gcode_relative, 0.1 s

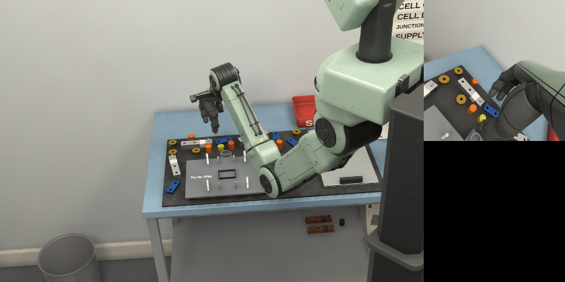R 714 -175 143, 0 1 -100, 89 -46 -1, 50, tips 20 20 149, 30 87 150, 8 91 150, -13 48 80. Base. Camera -501 911 1222, 61 -54 -58, -70 -71 -8

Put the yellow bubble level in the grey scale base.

G91 G1 X-0.1 Y-9.0 Z-13.1 A-0.4 B-0.3 C-1.4 S34.2
M100 (thumb) 0.0 2.9 0.0
M100 (index) 0.0 1.4 0.0
M100 (middle) 0.0 -3.4 0.0
